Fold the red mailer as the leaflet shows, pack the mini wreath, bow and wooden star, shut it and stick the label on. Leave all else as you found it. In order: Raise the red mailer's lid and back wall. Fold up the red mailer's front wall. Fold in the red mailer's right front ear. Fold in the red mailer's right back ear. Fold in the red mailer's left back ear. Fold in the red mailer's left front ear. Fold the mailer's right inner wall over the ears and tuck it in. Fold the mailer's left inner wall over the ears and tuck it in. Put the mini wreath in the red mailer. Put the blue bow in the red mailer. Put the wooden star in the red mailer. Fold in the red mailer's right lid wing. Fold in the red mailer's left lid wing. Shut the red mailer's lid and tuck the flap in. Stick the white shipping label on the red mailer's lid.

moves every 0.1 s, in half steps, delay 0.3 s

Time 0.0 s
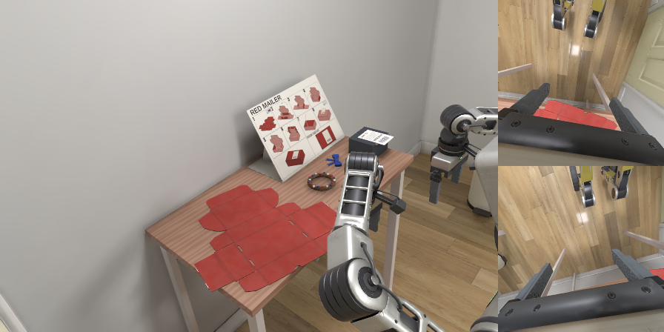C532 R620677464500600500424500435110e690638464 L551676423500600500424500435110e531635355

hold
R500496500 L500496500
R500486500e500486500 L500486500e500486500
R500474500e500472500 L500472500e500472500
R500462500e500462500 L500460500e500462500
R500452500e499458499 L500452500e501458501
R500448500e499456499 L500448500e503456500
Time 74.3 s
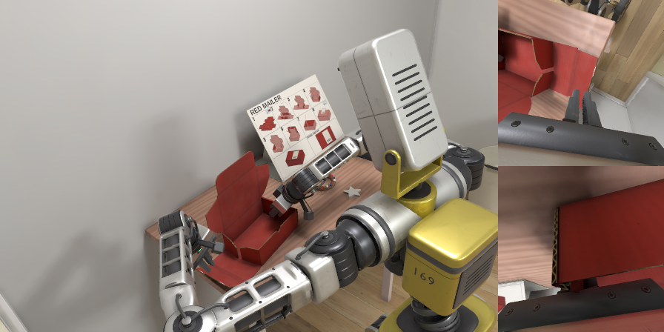C532 R500712501452580537439501421008e587654516 L454697432519593532443536426000e463648348

L520554526
L514532521
L503512508
hold
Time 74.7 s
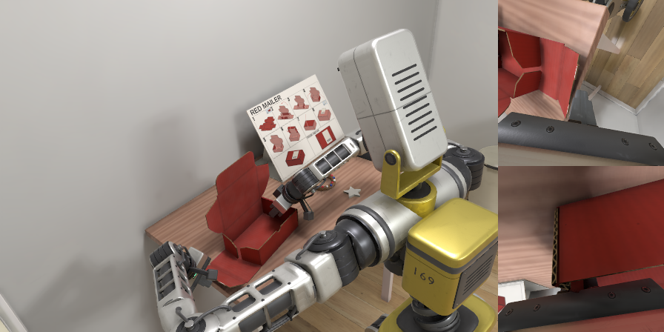C532 R500712501452580537439501421008e587654516 L453710431524588540446547430000e466647343

hold
L508488515511500491500
L516476528522500482500
L517482529524500479500
L515498525522500482500
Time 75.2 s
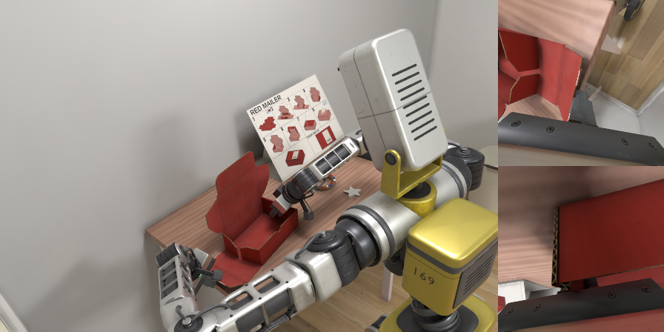C532 R500712501452580537439501421008e587654516 L454712432524588540446546430000e465648345

L512520522510500492500
L514532521497500503500
L518526525490502508500
R496520504 L521516530488502508500
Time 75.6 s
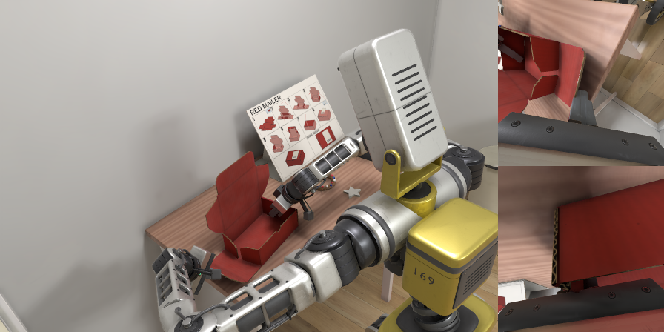C532 R500712501452580537439501421008e587654516 L458709437535577553453563439000e465648344

L522502533486500509500
L507470522491496513510
L507460519495496512506
L511460523498496511509
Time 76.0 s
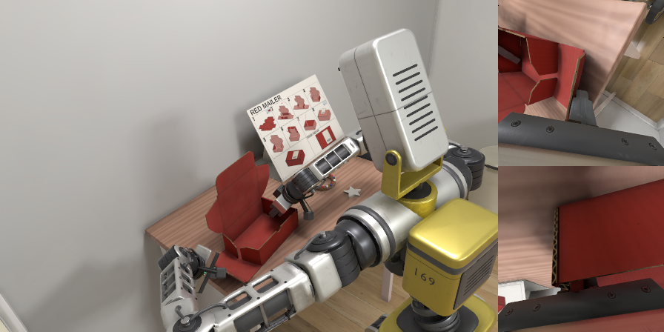C532 R500712501452580537439501421008e587654516 L459711439532580551451560437000e464649347

L516460530505492512500
L516464533510490509500
R497522503 L508480524509494505500
L501494511
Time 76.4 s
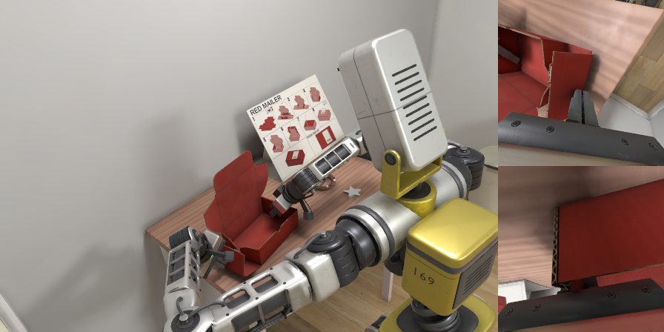C532 R500712502453580538438500421008e587654516 L462704444524586546447551432002e463650349

hold
hold
hold
hold
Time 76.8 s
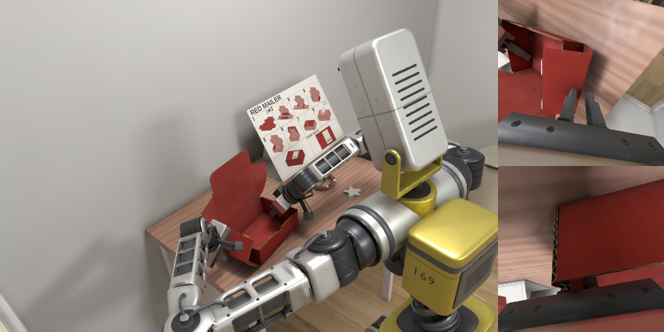C532 R500712502453580538438501421008e587654516 L465699448518584551448552432018e463649349

L501504517515496498522
L507504531527490497532
L511500539520486507500
L514492545508484521506
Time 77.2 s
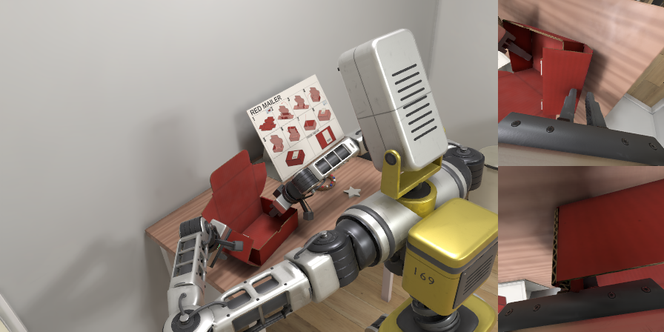C532 R500712502453580538438501421008e587654516 L465699448518583552448553433018e463649349

L514490545497484533500
L511490542489484539500e467512567
L506498538485486543500
L503506532484488542500
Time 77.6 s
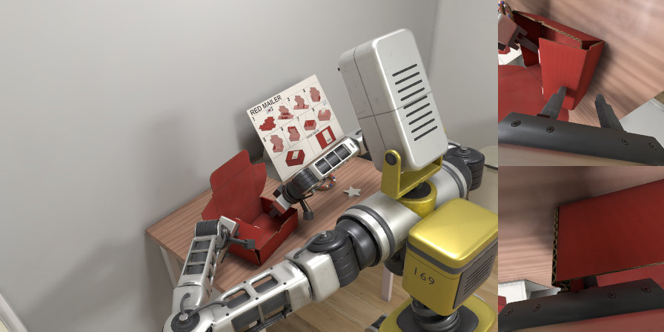C532 R500712502453580538438501421008e587654516 L469698456507578563449556435054e462650349

L504516528484492539500
L504524525483494536489
L498536514483496533500
L492544500485496529486
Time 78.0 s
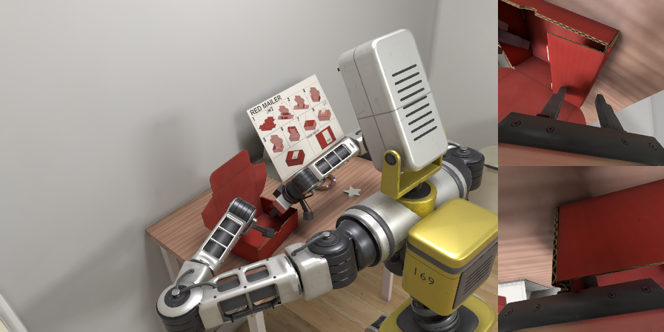C532 R500712502453580538438501421008e587654516 L471697463477581553442532425054e456653365

L488550495484498523500
L491550495485500516490
L490536491489500509487
L494532492494502500490
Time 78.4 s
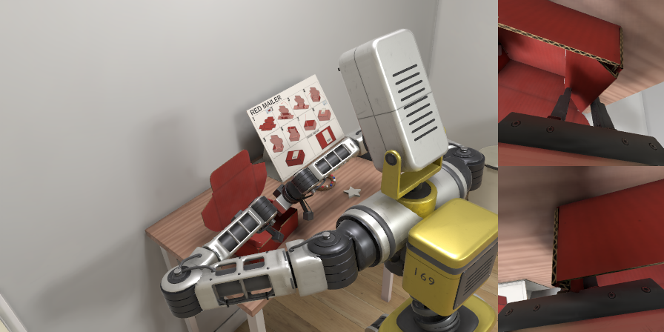C532 R500712502453580538438501422008e587654516 L471703465455578543439509421035e454657381

L491530489496502496490
L491528489496500496490
L491528489493498496490
L492528490493498496491
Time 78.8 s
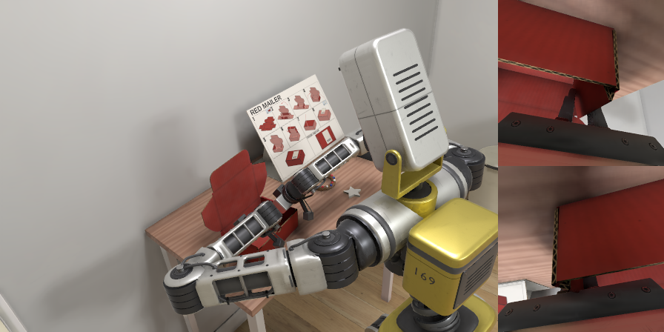C532 R500712502453580538438501422008e587654516 L470706464449576541438501421020e454659384

L492528490493498496492
L494528492494498495492
L494528492494498495493
L495528493494498495493
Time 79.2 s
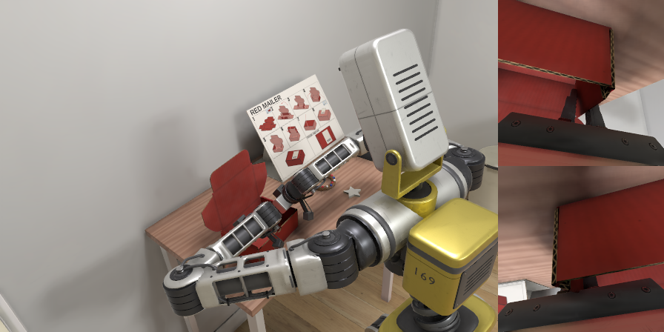C532 R500712502453580538438501422008e587654516 L469706464449576541438501422016e454659383

L495528493493498496493
L495526493493500496494
L497526494494500495494
L497526494496498496495
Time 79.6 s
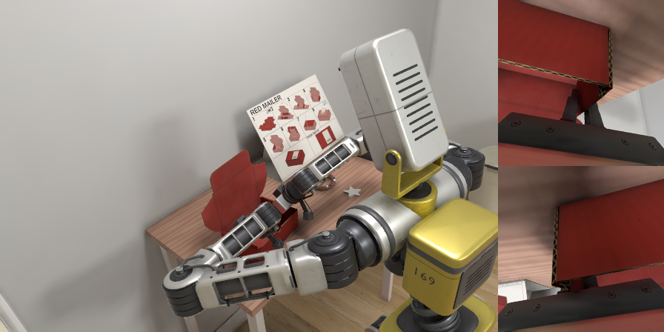C532 R500712502453580538438501422008e587654516 L469706463449576541438501421012e454659383

L497526494496498496495
hold
hold
hold
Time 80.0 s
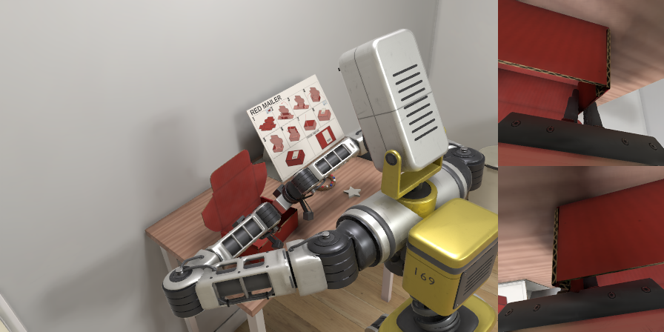C532 R500712502453580538438501422008e587654516 L469706463449576541438501422009e454659383

hold
hold
hold
hold
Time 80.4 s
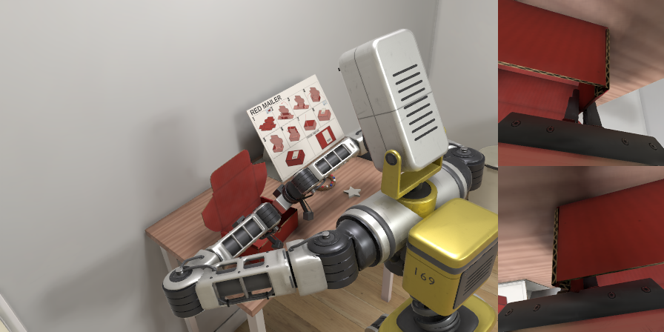C532 R500712502453580538438501422008e587654516 L469706463449576541438501422008e454659382

hold
hold
hold
hold
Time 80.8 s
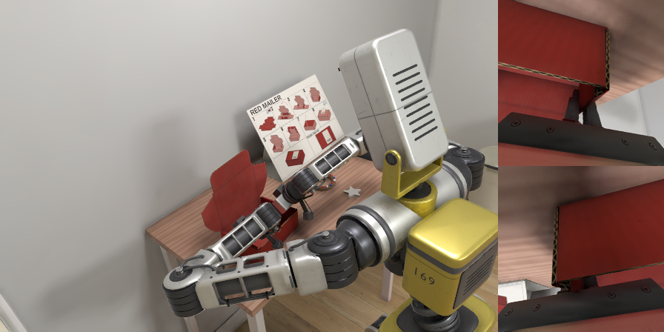C532 R500712502453580538438501422008e587654516 L469706463449576540438500421008e454659383

L499530499497500494500
L497536500
L497546500
L497554500
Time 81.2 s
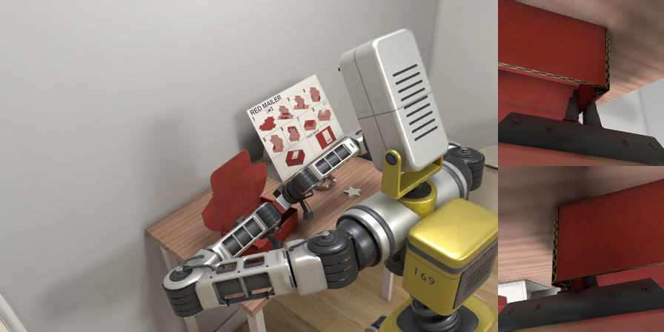C532 R500712502453580538438501422008e587654516 L469706463449576540438500421008e454659383

L497564500
L497570500
R494506503499500499500 L494506503499500499500
hold
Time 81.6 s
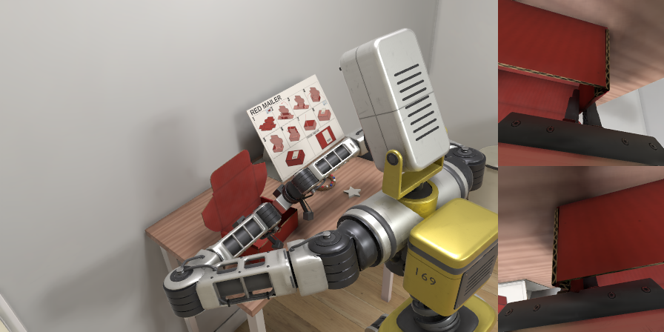C532 R500712502453580538438501422008e587654516 L469706463449576540438500421008e454659383

hold
hold
L500506500
R501506499500500500509 L500508500
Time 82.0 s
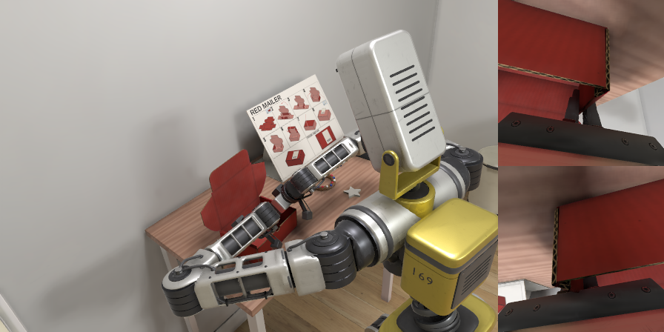C532 R499712502453580538438500422008e587654516 L468706464449576540438500421008e454659383

R500508500503500500500 L501518499497500497500
R500512500506500503500 L500532497496500496500
R500516503508500500509 L500542497491500498500
R500522503511500499500 L498554496489500501500
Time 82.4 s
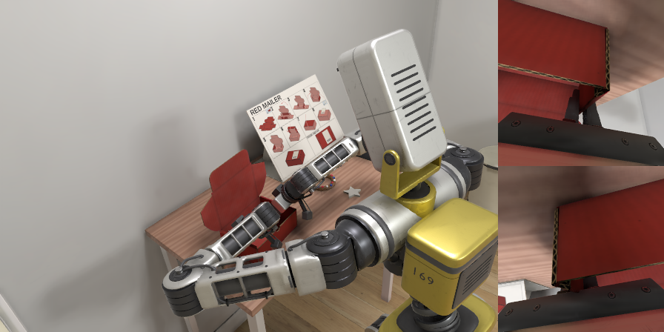C532 R499712502453580538438500422009e587654516 L468706464449576540438500421008e454659383

R500526503513500498500 L498562496487500502500
R500532503513500498509 L498568496
R500534503 L498572496487498499500
R494506503497500500509 L493506505499500499500
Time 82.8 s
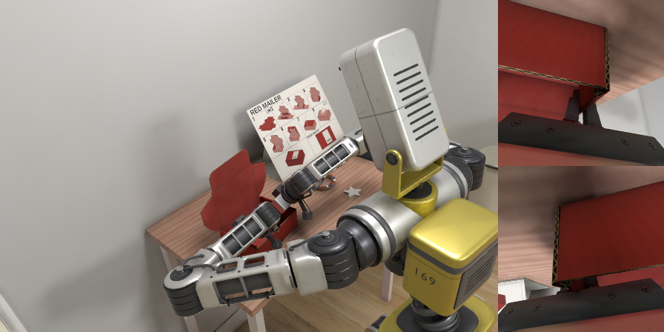C532 R500712502454580539438503421009e586653516 L468706464448576540438498422008e454659384

hold
hold
L500506500
hold
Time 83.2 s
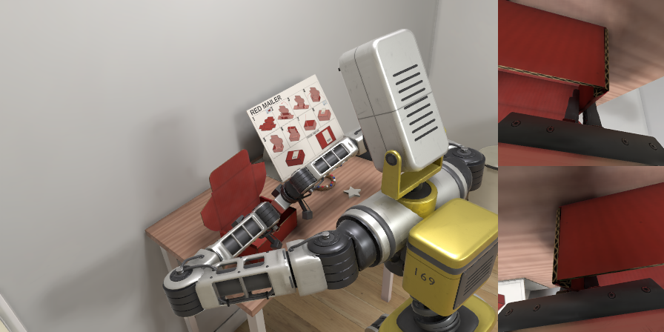C532 R499712503454581538439502421010e586653516 L467706464449576540438499422008e454659383

R499506501504500501500 L500506500497500500507
R499510501507500507500 L500508500496500496500
R499514504509502508500 L497508497497498494500
R500520506510502504500 L497510497
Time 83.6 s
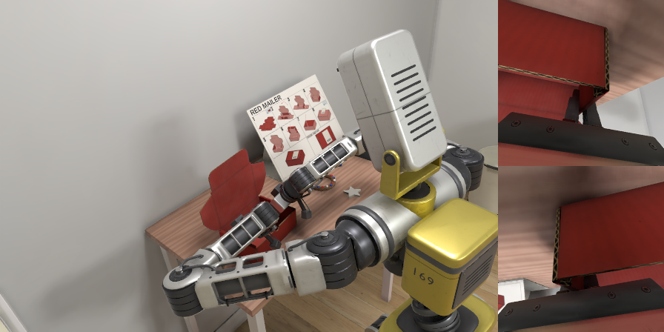C532 R499712503454581538438502421010e586653516 L467706464449576540437499422011e454659383

R502526504511502499500 L499514499
R502530504513502498500 L499518499497500500500
R503532503513502498500 L499518499
R503536503 L497514500499500499500
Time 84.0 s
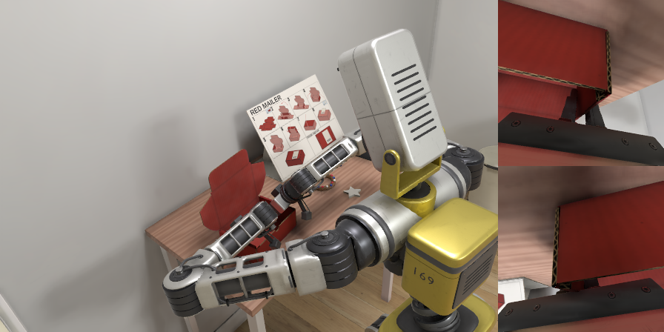C532 R499712503453579540438503421010e586653516 L467708464450577539438500422015e454659383

R503536503508504500509 L496510499
R503536503508504500500
L496506499499500499497
hold
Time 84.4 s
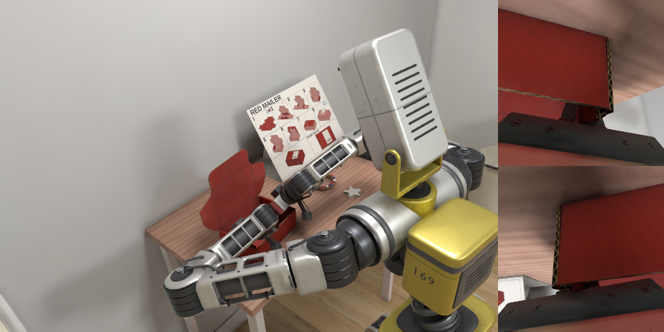C532 R499712503453578541439505421011e585653515 L468710464451578539438499422015e454660384

L496504499499500501500
hold
hold
hold
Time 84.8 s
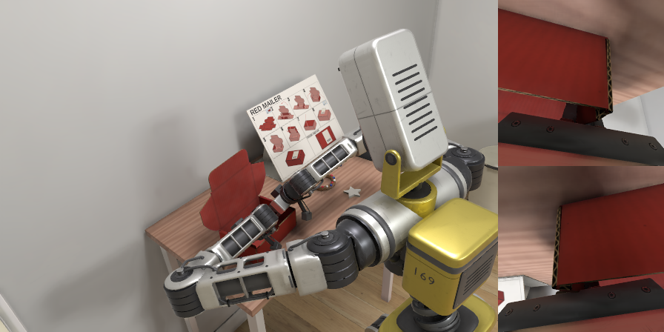C532 R499712503453578541439505421011e585653515 L468710464451578539438500422012e454660384

hold
hold
L494504497496500502497
L493504496493500505500
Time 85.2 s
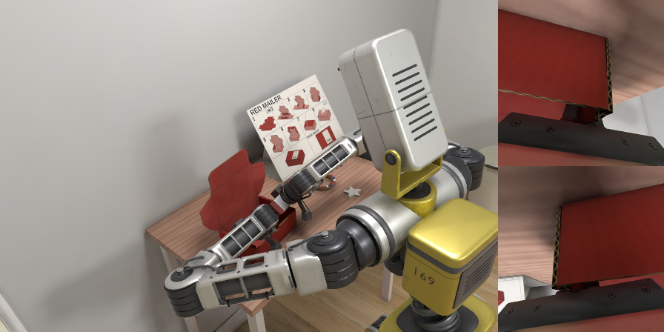C532 R499712503453578541439505421011e585653515 L468710464451578539438499422012e454660384

hold
L496504499497498503500
hold
hold
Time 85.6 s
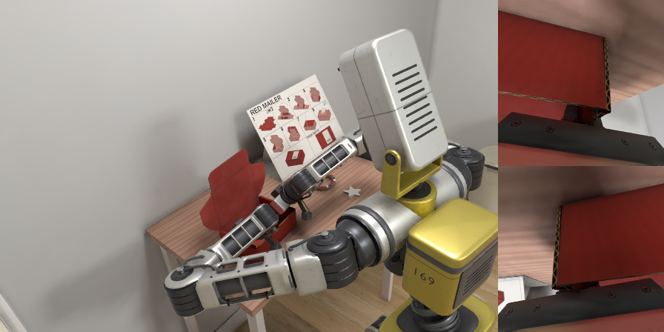C532 R499712503453578541439505421011e585653515 L468710464450578537437497422010e454660384

hold
hold
hold
hold
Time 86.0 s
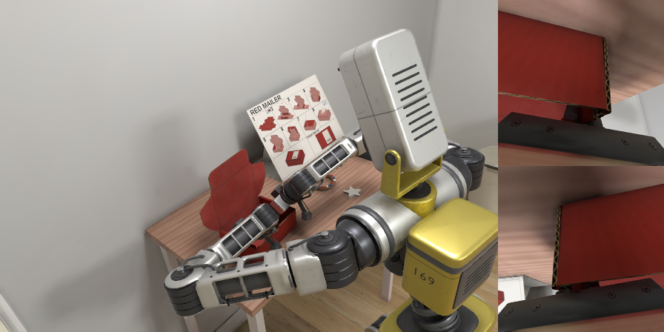C532 R499712503453578541439505421011e585653515 L467710464449578537438497422010e454660384

hold
R503538503 L496512499
R503538503510502498500 L496522499497500503500
R503540503 L496530499494500503500
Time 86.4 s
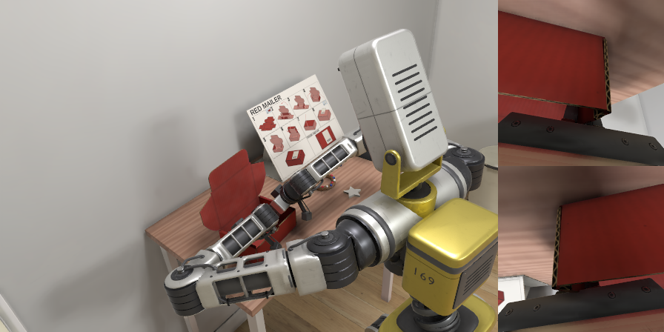C532 R499712503453578541439505421011e585653515 L467710464449578537438496422010e454660385

R503540503510504498509 L496536499493498505500
L496540499493498505496
L494544497492498503497
L494544497
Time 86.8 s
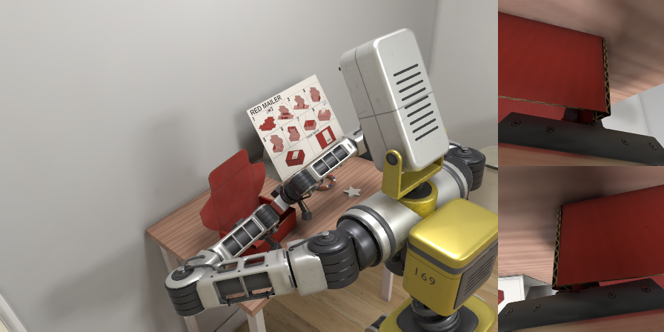C532 R499712503454578541440506421011e585653515 L467710464449577537438496422010e454661385

L496546496
hold
hold
hold
hold
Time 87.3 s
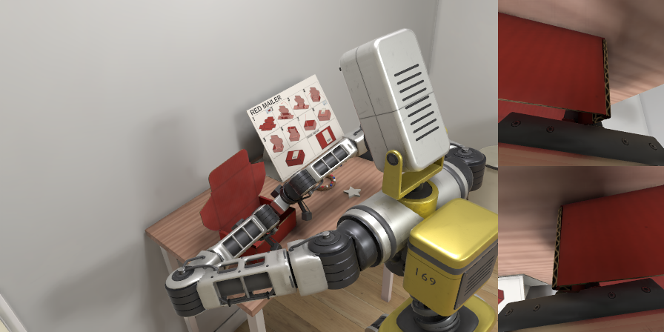C532 R499712503454578542440506421011e585653515 L467711464449577537438496422009e454661385

L494544497490498505505
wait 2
L493532499497498506500
L494532500
hold
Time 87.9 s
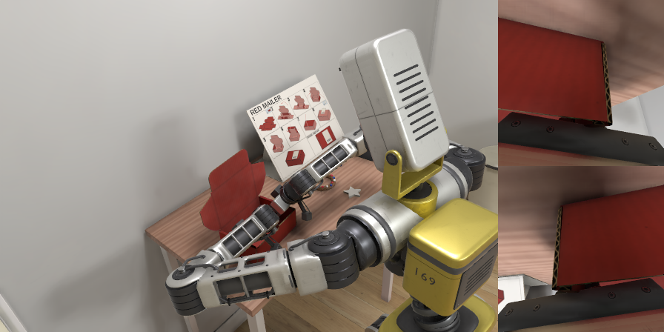C532 R499712503454578542440506421011e585653515 L468712463449579535437494422014e454661385

hold
R503540503508504500510
R503538503508504500505
hold
hold
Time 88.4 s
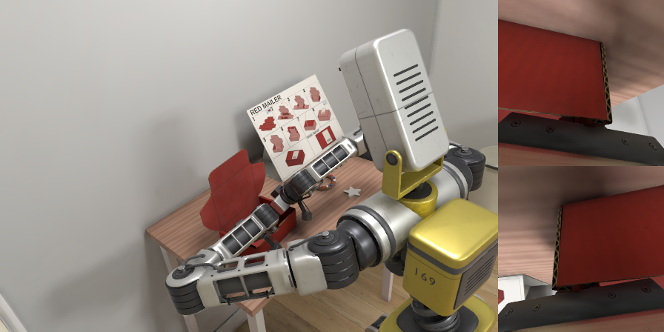C532 R499712503454578542440506421011e585653515 L468712463450580534437494422014e454661386

hold
R501534501506504503506 L493528502503498508507
R500524500504504504500 L494520500506498505500
R499510499502504507506 L497508500509498502507
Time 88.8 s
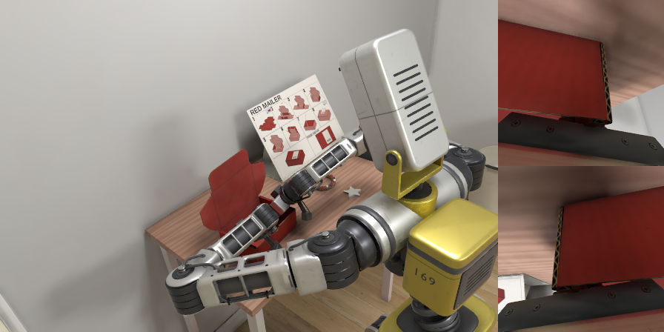C532 R499712503455579542440508421016e585653515 L468712463450580533437493422014e454661386

R497498497498502511500 L497498500510498501500
R497490497496502513500 L499488501511500502500
R499490499499502510500 L499488501
hold
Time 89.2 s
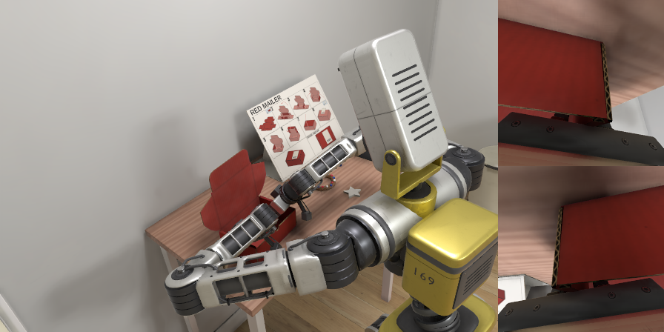C532 R499712503455579541439507421028e585653515 L468712463451580534438496422028e454661385

hold
hold
hold
hold
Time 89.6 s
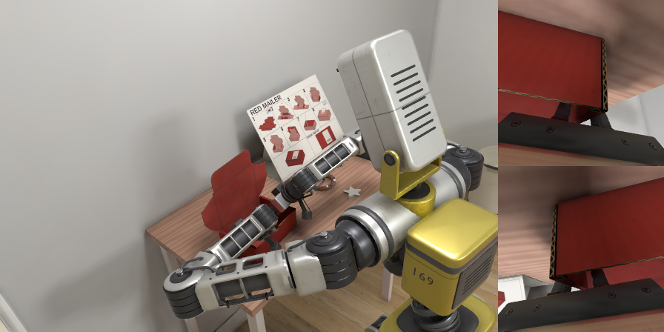C532 R498710502450577540438501421028e587653516 L468710463451578538438499422028e454660383

R501504501 L500502500
R503504500
hold
hold
hold
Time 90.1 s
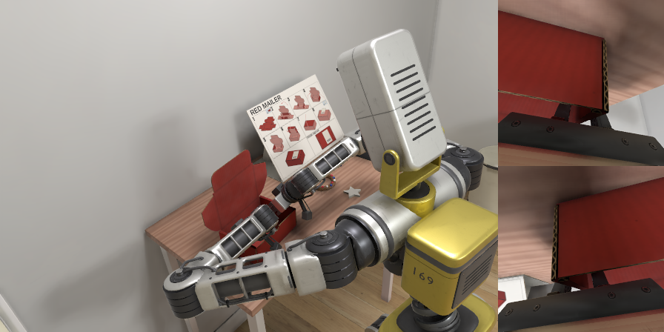C532 R499710503450577540438501421028e587653516 L468710463450578538438499422028e454660383

R505470494496502496505 L507470493498498496504
R514438491490502491508 L512436487495500490512
R528414499482504484500 L509412475489502479500
R542414513475508474510 L499408462485504465517
R560436544470514473500 L476428438489508455500
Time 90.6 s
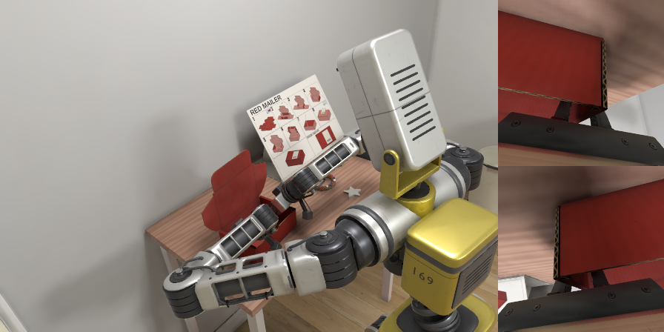C532 R499708502451578540438501422028e587652516 L468708463451579538438499421031e454660383

R574466570469518475503 L455458416496512448520
R585488585472520477500 L447484404498512439500
R589498586475522480500 L451498402498510436512
R593504582479522481500 L463504416500506443500
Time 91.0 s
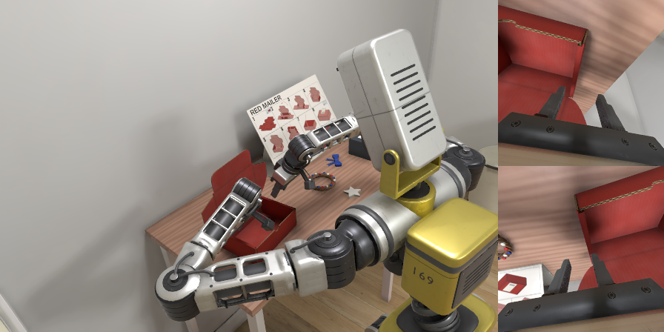C532 R508691506466590528433498426038e593641518 L467690454472590532436507423057e455650371

R596508579482520484500 L474504436499504456500
R597510577484520485500 L488504465497504476500
R599514576486520485500 L498504487497502492500
R597520574486520485500
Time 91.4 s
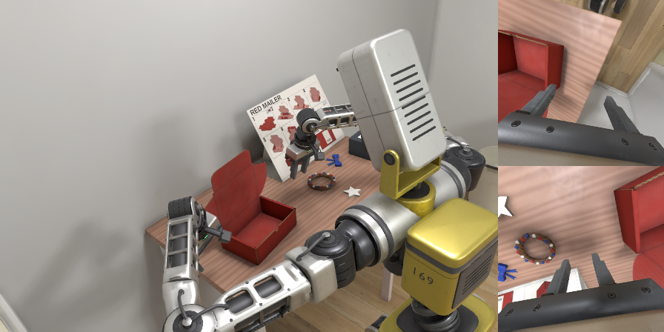C532 R527689524484598514422496438040e608641522 L457688434515593533440535428089e464647347

R590530568488518486500
R560544546492512490500
R529552521497506494500
R507534507
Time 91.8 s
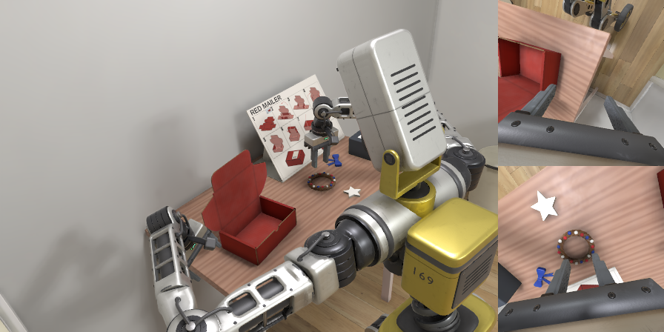C532 R548692540496600504413498450040e621643523 L456688430526591532444541428089e465647345

R501512501
hold
hold
hold
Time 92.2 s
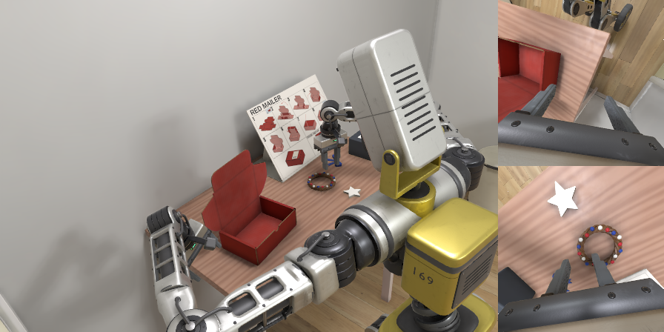C532 R557701546500600500410500455040e625647523 L456688430525592531443540428089e465647345

hold
hold
R499498499
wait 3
R500530503
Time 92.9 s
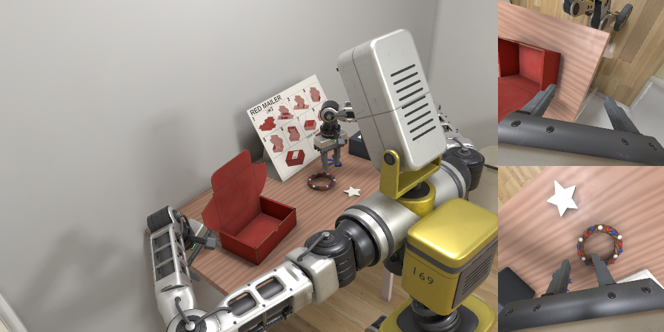C532 R557701546500600500410500455040e625647523 L456688430525592531443540428089e465647345

R502558504499500501500
R503564503
R501550501500500500486
R500532500
R499518499
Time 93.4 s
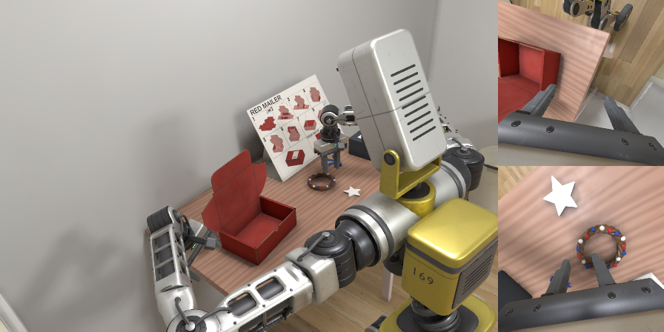C532 R557707547500600500411500455040e625649523 L456688430525592531443540428089e465647345

R500508500
hold
hold
R500500500
